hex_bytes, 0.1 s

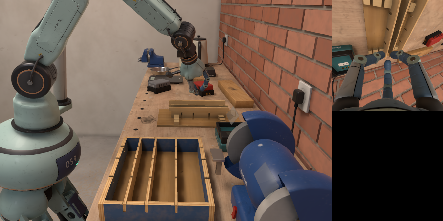R 126 324 1090, 27 87 42, 34 -49 80, 15, tips 0 -16 147, 13 8 147, -13 8 147. Base. Camera 480, 0 36 93, 100 0 0

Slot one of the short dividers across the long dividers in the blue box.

8078728808B2846777E3B800800800800800800800800800800800800
